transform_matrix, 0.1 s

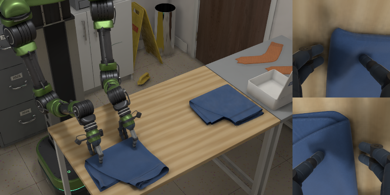R 619 -134 808, 12 1 -99, -99 5 -12, 59, tips 0 -39 146, 12 38 147, -12 38 147. L 616 43 808, 11 -1 -99, 99 5 11, 61, tips 0 40 145, 12 -38 147, -12 -38 147. Base. Camera 1819 -650 2158, -66 43 -62, 55 83 -1
right matrix: -0.048 -0.992 0.116 0.619 -0.999 0.050 0.008 -0.134 -0.013 -0.116 -0.993 0.808; gripper: 0.059; thumb: 0.000 -0.039 0.146; index: 0.012 0.038 0.147; middle: -0.012 0.038 0.147
left matrix: -0.052 0.992 0.114 0.616 0.999 0.053 -0.005 0.043 -0.011 0.114 -0.993 0.808; gripper: 0.061; thumb: 0.000 0.040 0.145; index: 0.012 -0.038 0.147; middle: -0.012 -0.038 0.147
base: 0.000 0.000 0.000

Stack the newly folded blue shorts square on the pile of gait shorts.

right matrix: -0.048 -0.992 0.117 0.618 -0.999 0.049 0.008 -0.134 -0.014 -0.117 -0.993 0.803; gripper: 0.060
left matrix: -0.053 0.992 0.115 0.616 0.999 0.054 -0.006 0.042 -0.012 0.115 -0.993 0.803; thumb: 0.000 0.039 0.145
